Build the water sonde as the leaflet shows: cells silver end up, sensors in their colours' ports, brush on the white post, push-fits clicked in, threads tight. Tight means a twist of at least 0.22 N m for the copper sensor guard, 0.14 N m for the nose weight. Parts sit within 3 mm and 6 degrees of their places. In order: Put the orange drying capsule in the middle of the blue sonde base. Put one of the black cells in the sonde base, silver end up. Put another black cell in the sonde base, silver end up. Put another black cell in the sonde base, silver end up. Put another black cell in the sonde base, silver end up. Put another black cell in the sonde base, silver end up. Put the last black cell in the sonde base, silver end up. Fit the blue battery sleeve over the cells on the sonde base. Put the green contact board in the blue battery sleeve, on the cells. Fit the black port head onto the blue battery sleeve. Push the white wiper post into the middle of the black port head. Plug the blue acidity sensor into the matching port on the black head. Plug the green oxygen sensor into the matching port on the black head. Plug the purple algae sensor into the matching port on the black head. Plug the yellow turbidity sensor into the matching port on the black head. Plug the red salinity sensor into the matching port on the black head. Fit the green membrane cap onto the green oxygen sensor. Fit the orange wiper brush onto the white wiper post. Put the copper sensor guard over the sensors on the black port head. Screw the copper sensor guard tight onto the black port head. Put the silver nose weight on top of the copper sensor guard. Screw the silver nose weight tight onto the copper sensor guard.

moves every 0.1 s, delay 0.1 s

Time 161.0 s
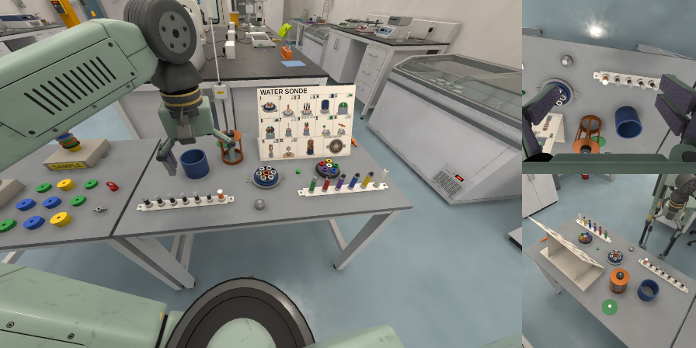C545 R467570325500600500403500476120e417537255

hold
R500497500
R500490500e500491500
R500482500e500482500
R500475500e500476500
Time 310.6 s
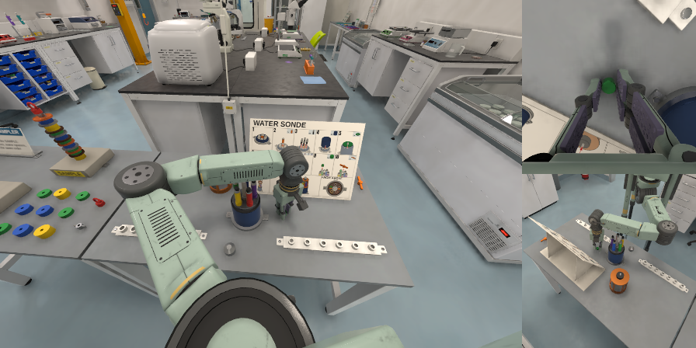C545 R523642339500600500414500449018e437577312

hold
hold
hold
R500494500
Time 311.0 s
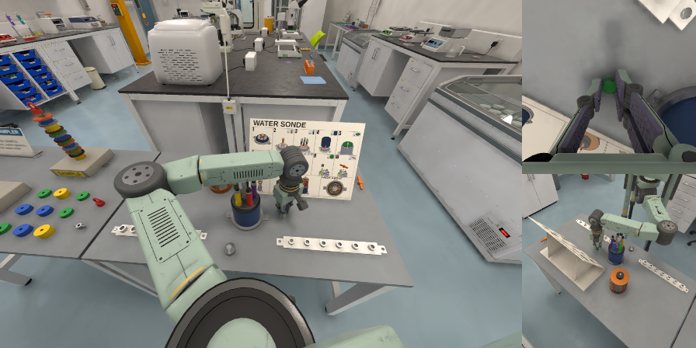C545 R523642339500600500414500449017e437577312

R499484500
R496470500
R491456500
R487448500
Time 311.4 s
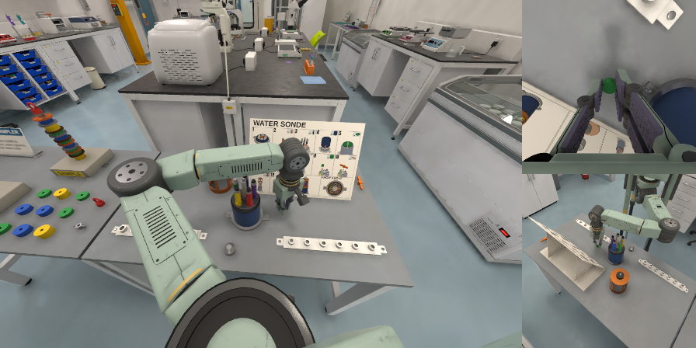C545 R522630339500600501414501449017e435571311

R485444500
R485444500
R484444501
R483443501e496467484
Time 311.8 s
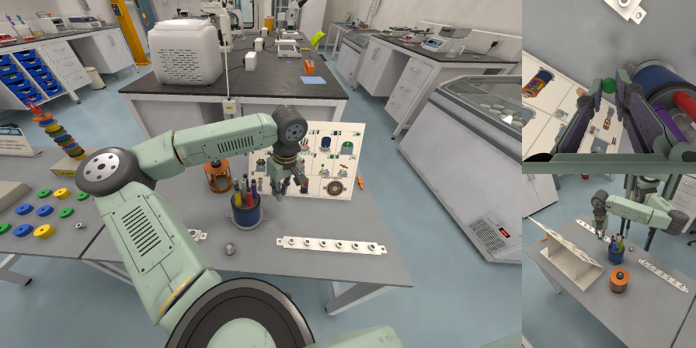C545 R514604339500600501414501449017e432560305

R484445500e498461481
R479446500e496467479
R471452500e491481478
R460466501e485495476
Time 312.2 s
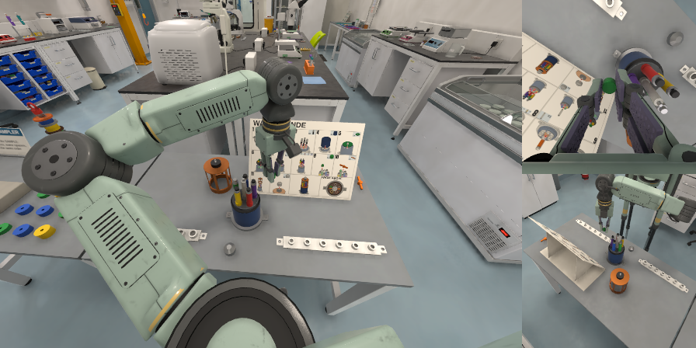C545 R506585339500600501414501449017e429548297

R450482501e479496466
R447499501e477498461
R451515500e478508466
R464525501e482516477
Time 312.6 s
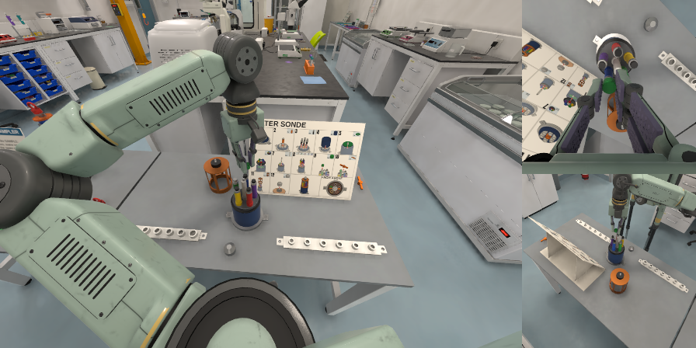C545 R484584339501600500414501449017e420549282

R481526501e490511487
R494519500e497501493
Re499498496
hold
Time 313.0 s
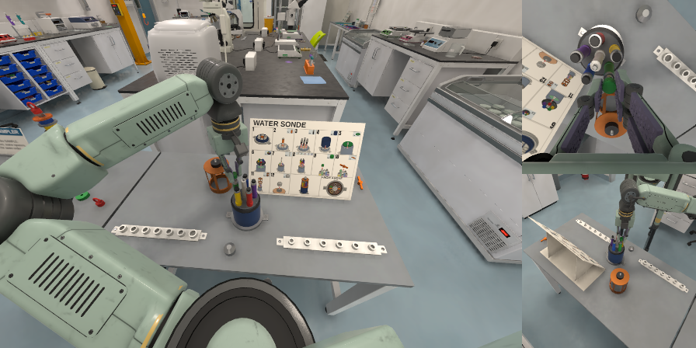C545 R481591339500600500414500449017e418551278

hold
hold
R500504501
R500507501
R500507501
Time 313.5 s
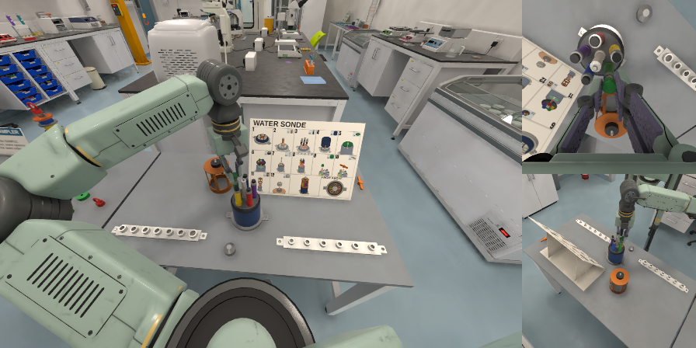C545 R481592339500600500414500449017e417552278

R500506500
R500505500
R500506500
R500508500
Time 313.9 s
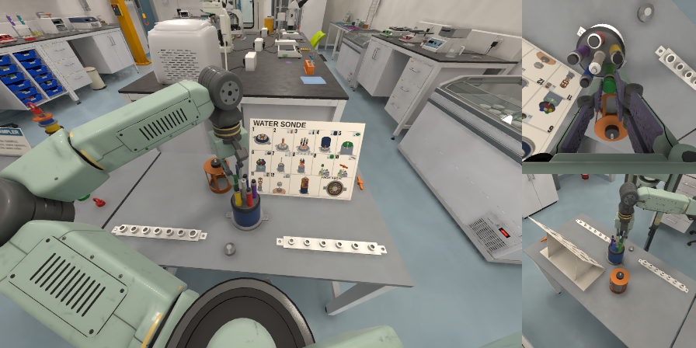C545 R481594339500600500414500449017e417553279

R500508500
R500509500
R500511500
hold
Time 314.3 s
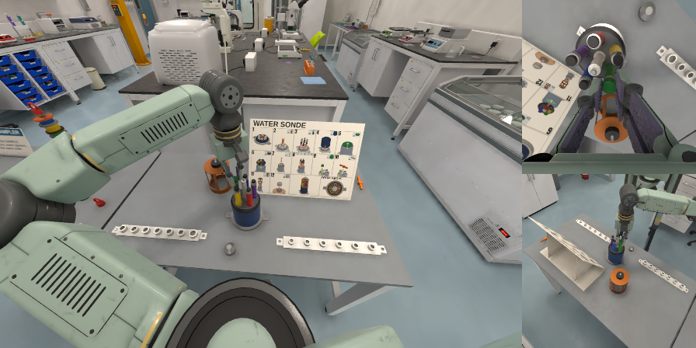C545 R481595339500600501414500449017e417554279

R500509501
R500504501
R500498500
R500497500
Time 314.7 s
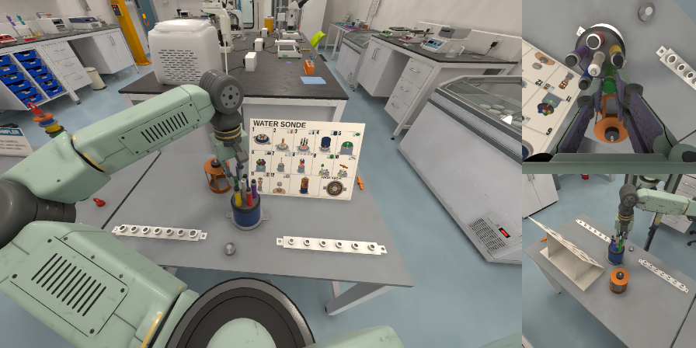C545 R481595339500600500414500449017e417553278

hold
hold
R500497500500500500510
R500497500500500500506
R500497500
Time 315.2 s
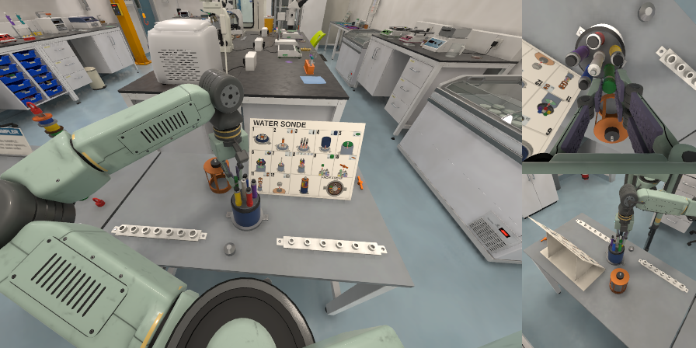C545 R481594339500600500414500449022e417553278

hold
R500495500
R501485500
R508478501500501500500
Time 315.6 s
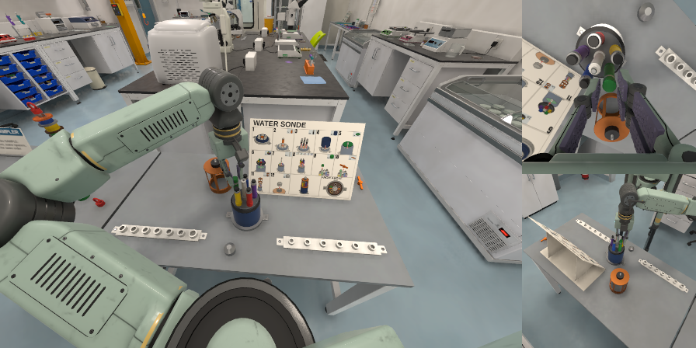C545 R481593339500600500414500449023e418551279

R521477502500503500500
R535483504500505500500
R547490505500507500500
R554499505500508500511e528486535
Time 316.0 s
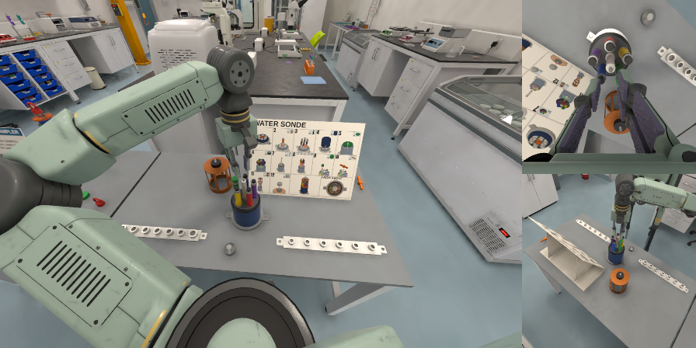C545 R494584341500600500411500455023e425546288

R555508505500507500500
R554514505500507500500
R555516506500508499500
R555516506500508499500
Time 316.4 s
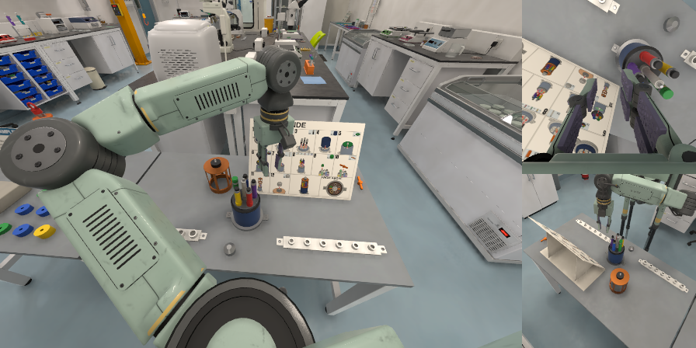C545 R514588342499600500407499464034e438543303

R555516506500508499500
R553516505500507499500
R554516505501507499500e541516535
R555517506501507499500e544519534
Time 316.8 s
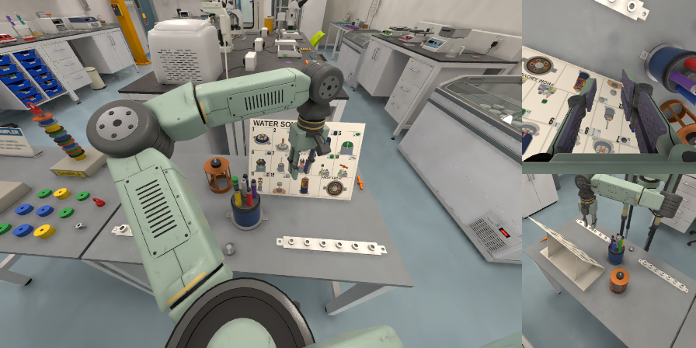C545 R540595345500600500403500475034e455545317

R554517506501507500500e545514528
R554516505501508500500e547509522
R555516505500508499500e549509519
R554517506500508499500
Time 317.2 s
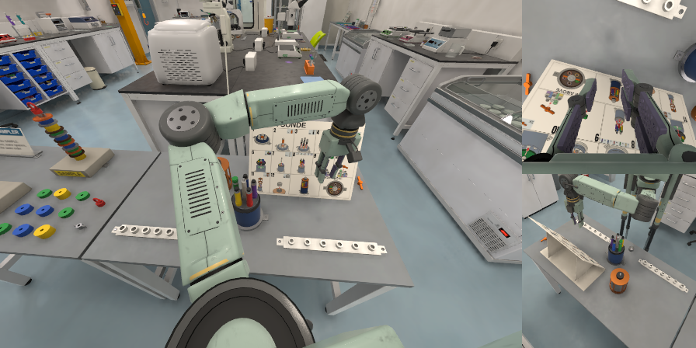C545 R562601347499600499401499486034e475550327

R554516506501508499500
R554516506501508499500
R554516506501507499500
R554517507501507499500
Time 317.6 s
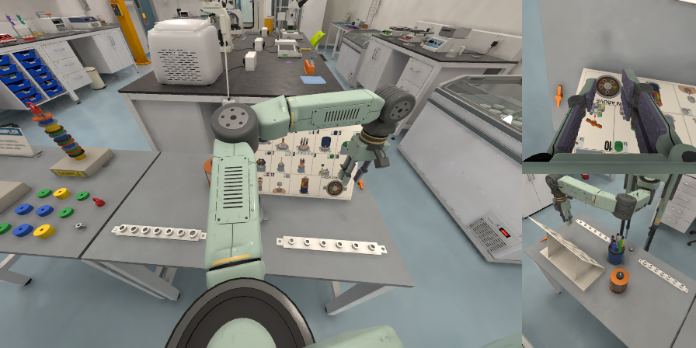C545 R582607349499600499400499496034e496554332

R554517509501507499500
R550518514500507499500
R547522521500507500500
R537527530501507500500
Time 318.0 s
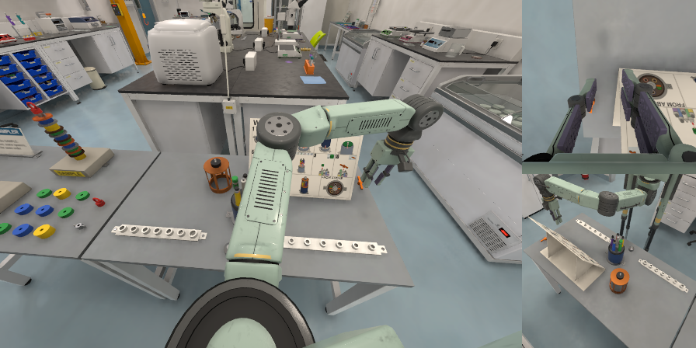C545 R606616354499600499400499507034e519561330

R523531538501507499500
R510533544501507499500
R501533546501506499500
R497530538502505499500
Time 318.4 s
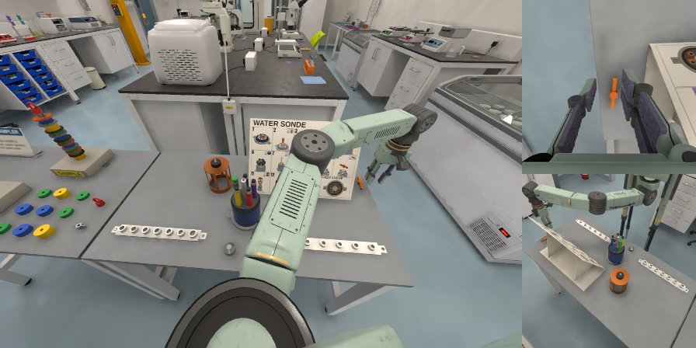C545 R612627368499600499401499516034e534570327

R496526525502503499500
R497518512
hold
hold
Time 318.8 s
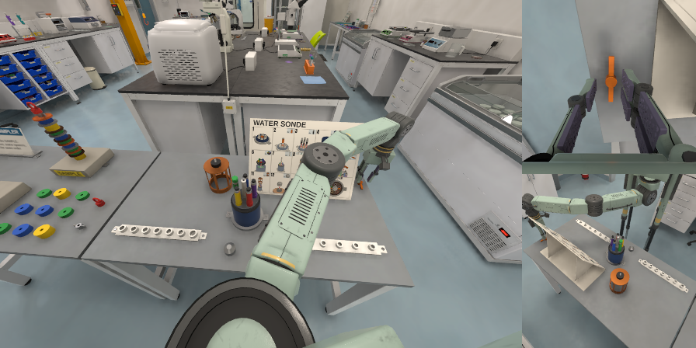C545 R611636376500600500402500519034e536574326

hold
hold
R499505502
R499510502
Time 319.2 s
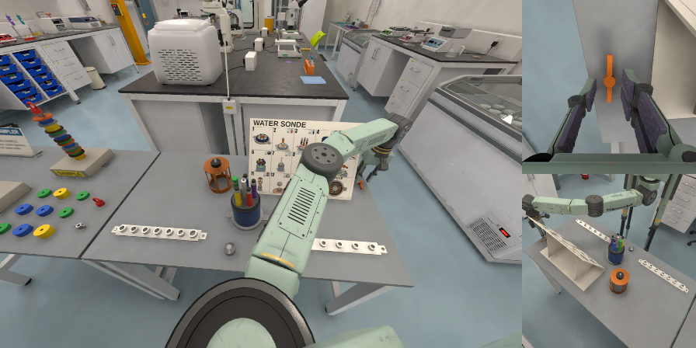C545 R611636377500600500402500519034e536574326

R499513501
R500511500
R499508500
R500504500
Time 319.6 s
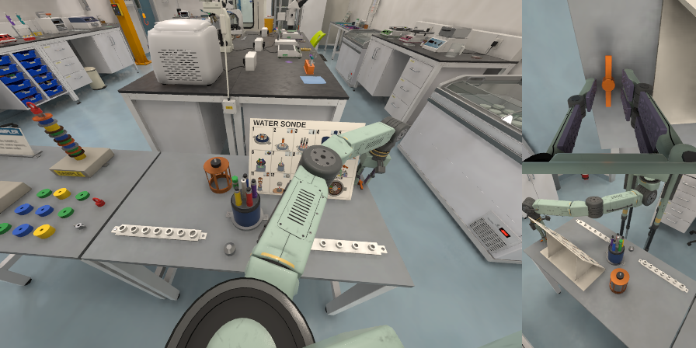C545 R611641377500600500402500519034e536577326

hold
hold
R500500500500500500466
hold
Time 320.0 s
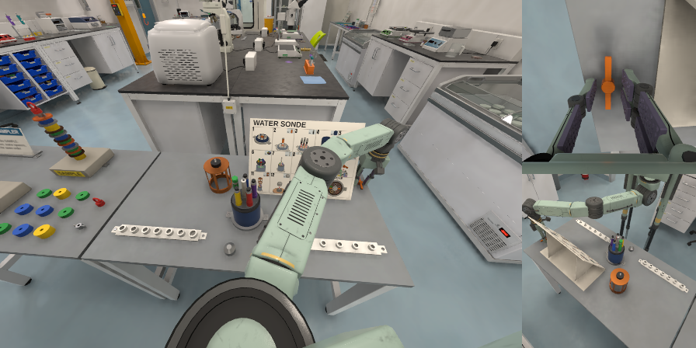C545 R611641377500600500402500519033e536577326

hold
hold
hold
hold
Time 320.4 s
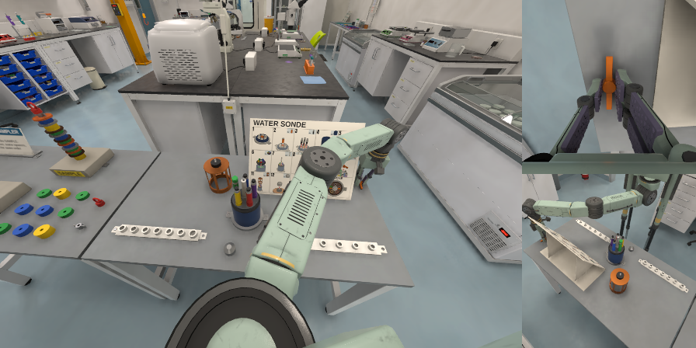C545 R611641377500600500402500519017e536577326

hold
hold
R500498499
R501491496500499500500
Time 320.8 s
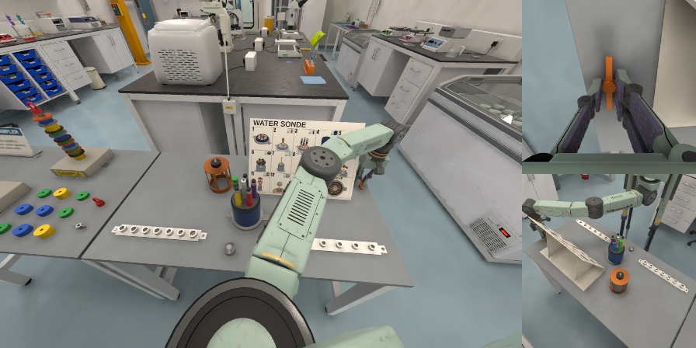C545 R611641377500600500402500519016e536577326

R502481490500497500500
R503472478500492500500
R502466466499488500500
R498463459499486500500
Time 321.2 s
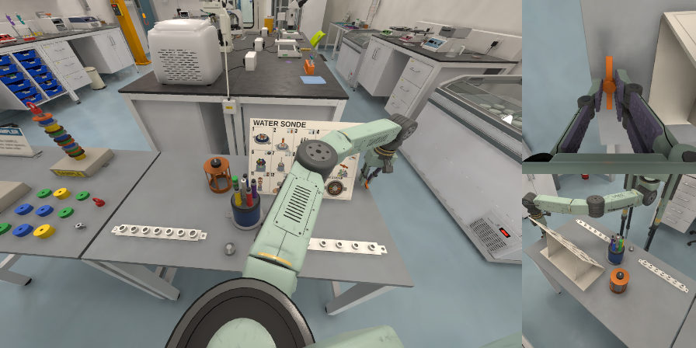C545 R612629366500600501400500506016e530570328

R491462458499486500500
R479464465499485501500
R468465472499484501500
R458470479498484500500
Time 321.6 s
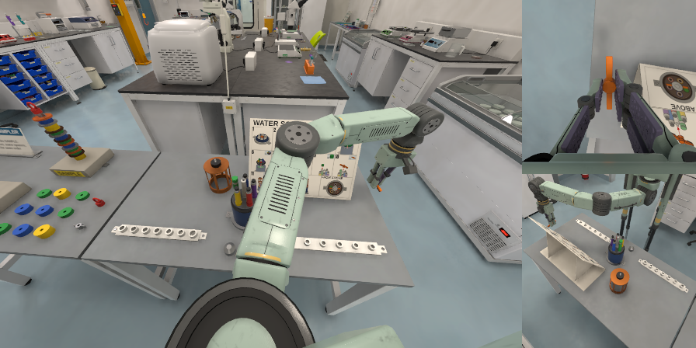C545 R602614353500600501401500485016e516560331

R453475484498483500500
R448479489499482501500
R446482492499482501500
R444483493499481500500
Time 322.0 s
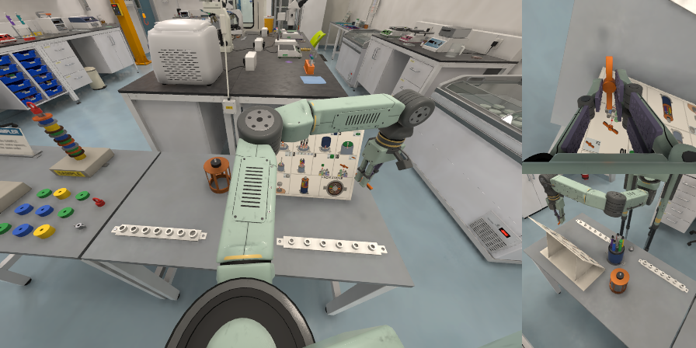C545 R584607349500600501407501464016e495553331

R444484493499481500500
R445484493499482501500
R446484493499482501500
R446483494499481501500
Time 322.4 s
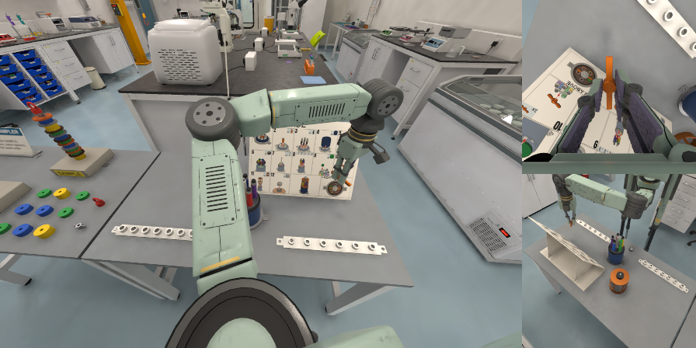C545 R558599345500600501421501438016e473547326

R444483493499481500500
R445483493499482500500e453501479
R444484493499481500500e454505477
R444484494499481501500e456502473
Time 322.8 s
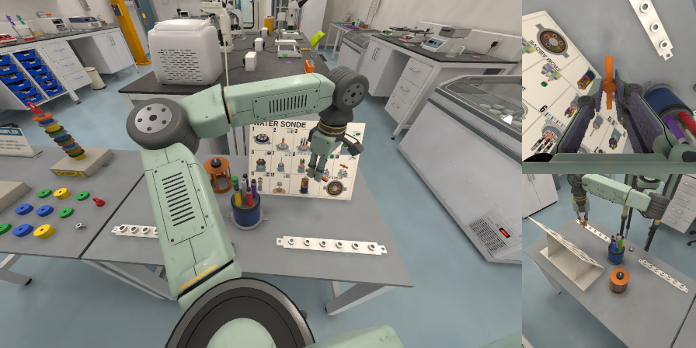C545 R536592342501600501440501420016e453546316

R445484494499481501500e459496468
R446483494499481501500
R445483493499481500500
R445484493499482500500
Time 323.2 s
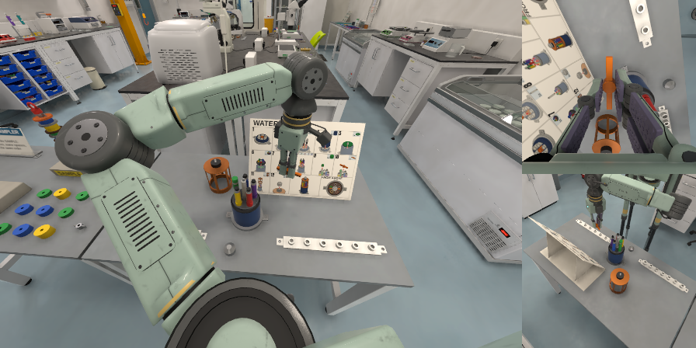C545 R516587340500600500461501408016e436545302

R445486493499482500500
R444492493499481501500e471498457
R449500494500482501500e476496457
R464508496500487501500e483499468
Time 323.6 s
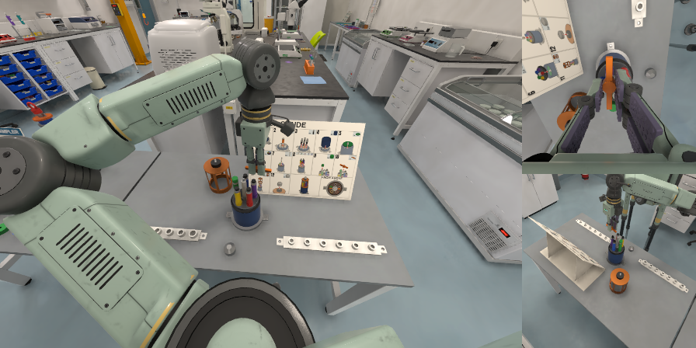C545 R492584337500600500488500401016e424544285

R479513498500493500500
R491510500
R497504500
hold
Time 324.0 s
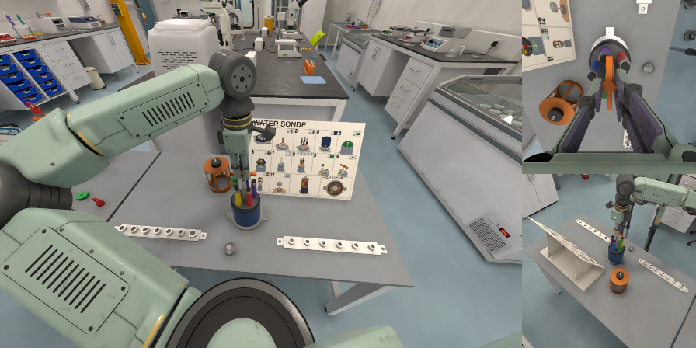C545 R488587336500600500492500400016e420546280

hold
R500503500499499501500
R499506499498499502500
R499507499
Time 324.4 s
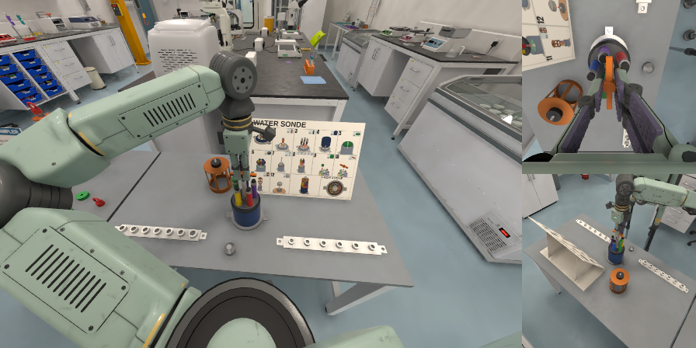C545 R488588336499600499493499400016e421545280

R500506500
R500506500
R500506500
R500507500
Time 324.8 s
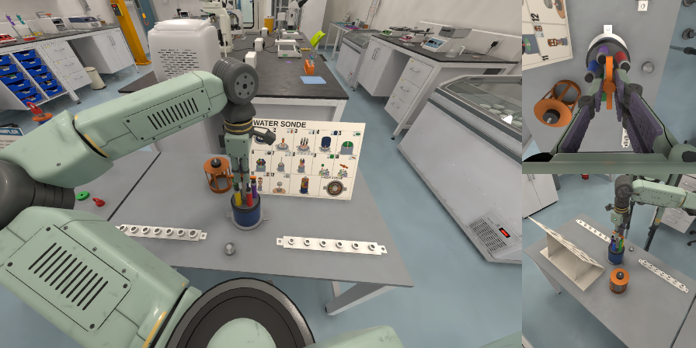C545 R488590336498600499492498400016e421546280

R500508500
R500509500
R500511500
hold
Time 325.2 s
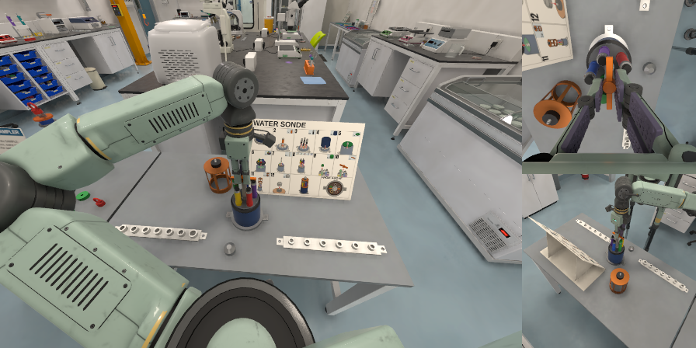C545 R488591337499600499493499400016e420547281

R500508499
R499503499
R499497499
R500496499
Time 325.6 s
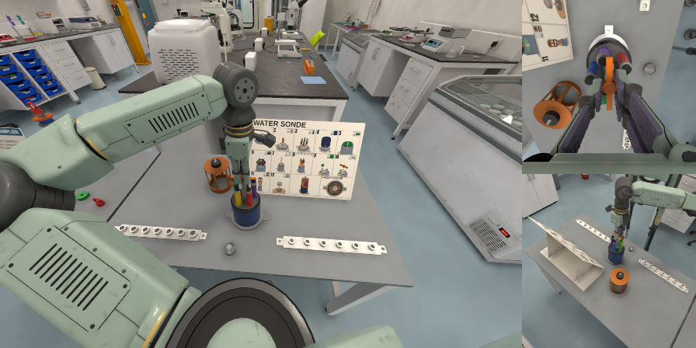C545 R488591336499600499492499400016e420547280

R500496499499500501500
hold
hold
R499496499499500500510
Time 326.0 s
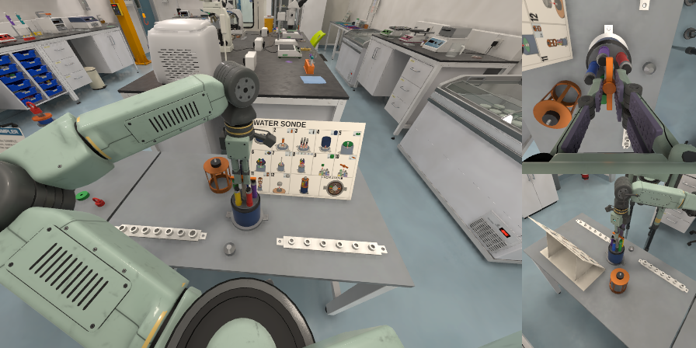C545 R488591336498600499492499400016e420546280

R500496499499500500508
R500497500
hold
R499496501
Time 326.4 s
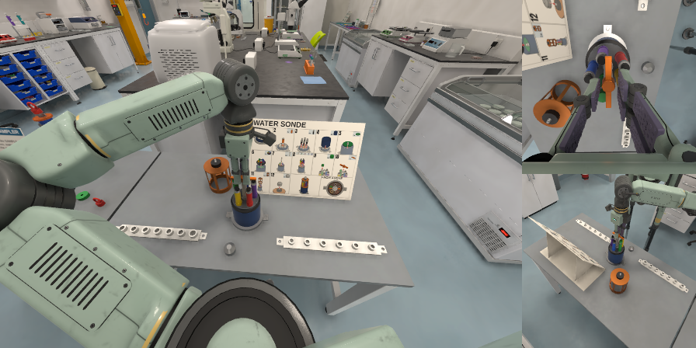C545 R488590336498600498492498400024e421546281

R499487501
R495481506500496500500
R488482516501491500500
R481487525501486500500
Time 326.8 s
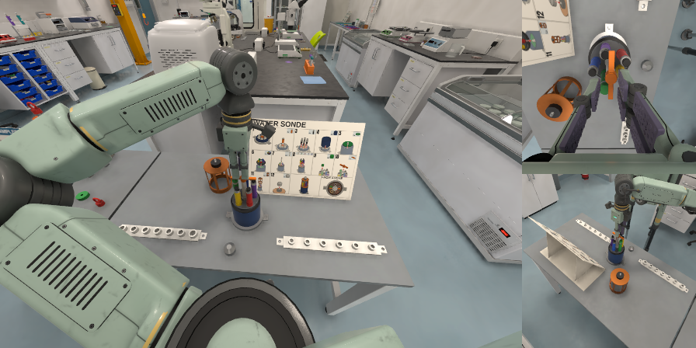C545 R486584339498600498498498400024e422543281

R477493530501483500500
R475500532500482500532
R475508532501482500500
R475515532501482500500
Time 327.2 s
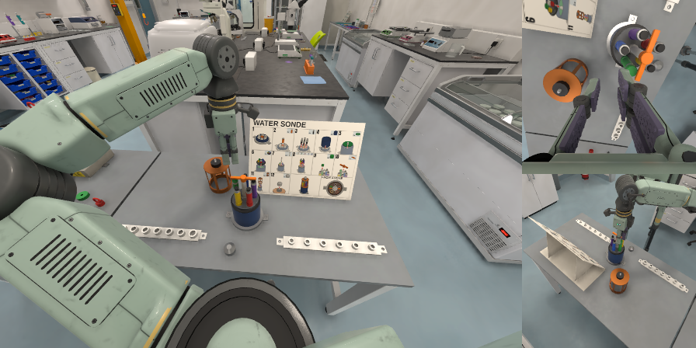C545 R476583352499600498523498403030e423543283

R475519532501482500500
R475521532501482500500
R475522532502482501500
R476523531502482501500
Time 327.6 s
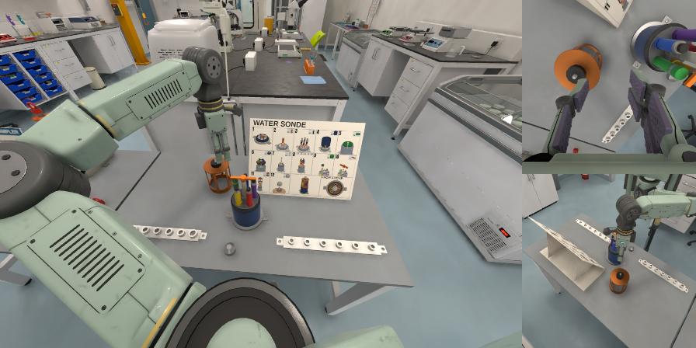C545 R466592365500600499547499412056e424546287

R476524530501482500500
R480524526501485500500
R488521517501491500500
R495515507501496500500
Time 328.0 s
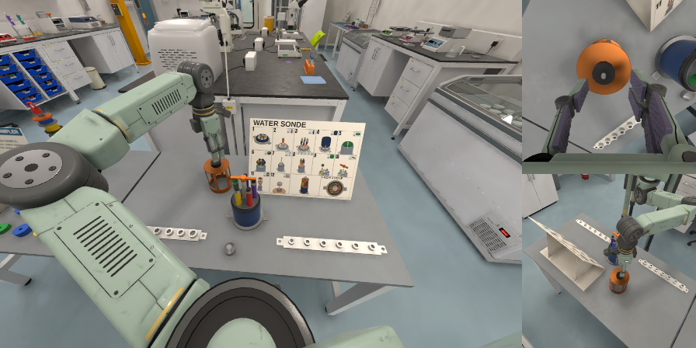C545 R458601375500600499564499423056e425550292

R498508502
hold
hold
hold
R500507500
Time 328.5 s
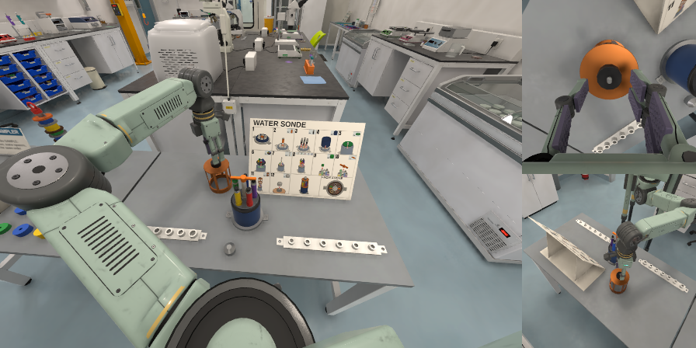C545 R457603376500600500565500424056e425552292

R501515500
R501519500
R500516500
R500512499
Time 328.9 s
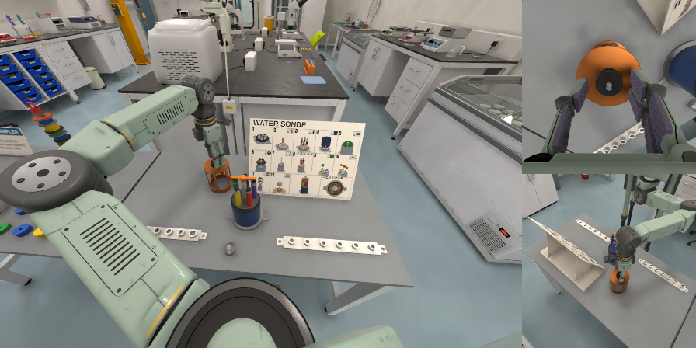C545 R457610376500600500565500424056e424554292

R500508500
hold
hold
R500499500501500500460
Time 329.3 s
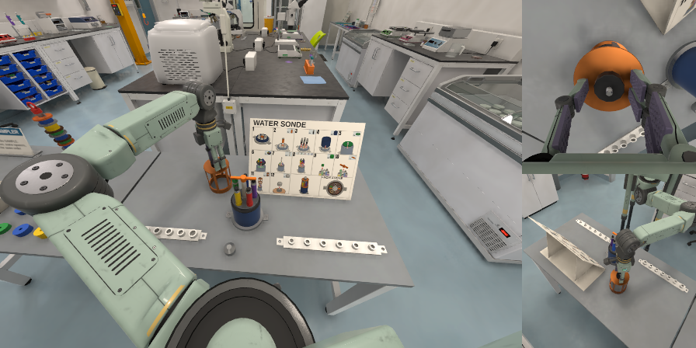C545 R457611376500600500565500424056e424555292

R500500500501500500460
R500500500500500500460
R500500500500500500460
R500500500500500500460
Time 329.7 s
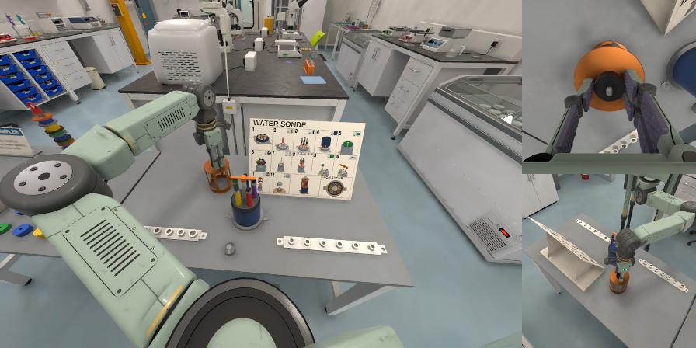C545 R457611376500600500565500424039e423555292

R500500500
hold
hold
R500498500
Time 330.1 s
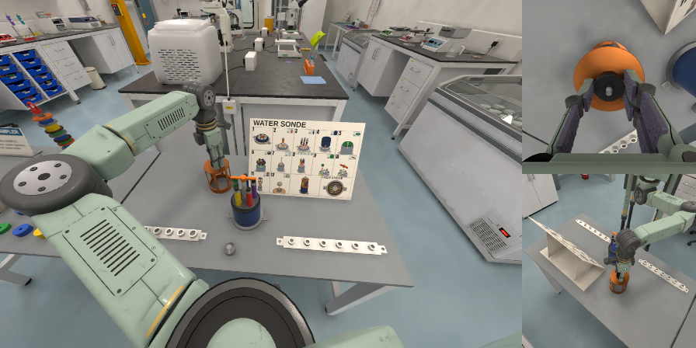C545 R457611376500600500565500424038e423555292

R501491499500499500500
R503480497500498500500
R507466492500495500500
R510455486500492501500
R513450483500490501500
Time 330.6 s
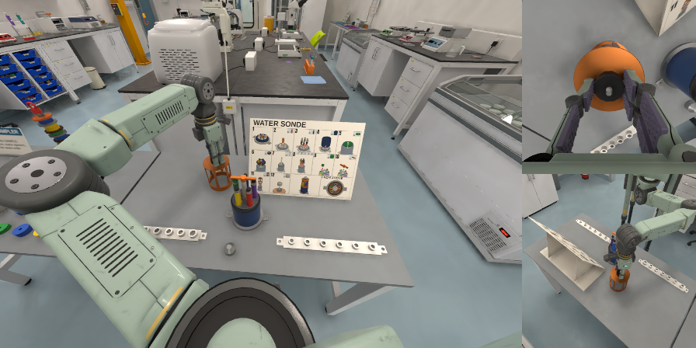C545 R459602374500600500569500427038e425549290

R514450481500489500500
R515451481500488499500
R515451481500488500500e505483494
R515450482500488500500e506485496
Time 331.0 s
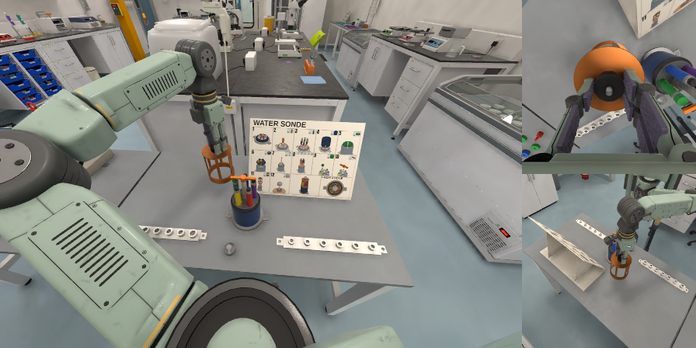C545 R465582366500600500579500439038e427539286

R514452482500488500500
R514451481500488500500
R516453480500488500500e511480495
R518460477500486500500e507488497
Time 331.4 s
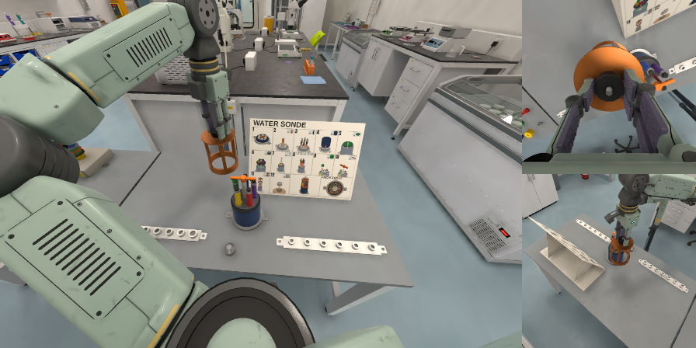C545 R471562358500600501589501454038e431531283

R520470475499484500500e505490494
R521483472499482500500e500495493
R522493472500482500500e497498492
R523500471500482499500e495500491
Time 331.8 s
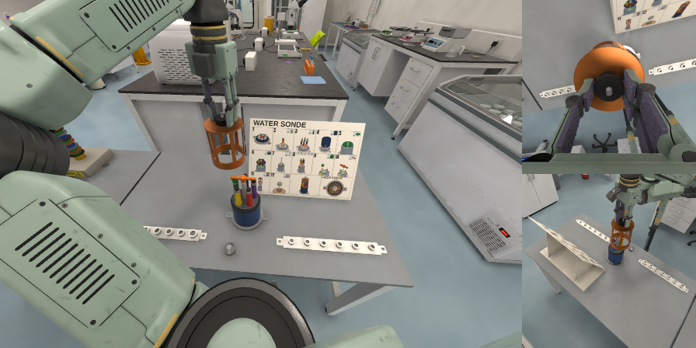C545 R479552348499600500597501476038e431528280

R522504472499482499500e495503494
R517507478499486500500e495504496
R512509485500490500500
R506506493
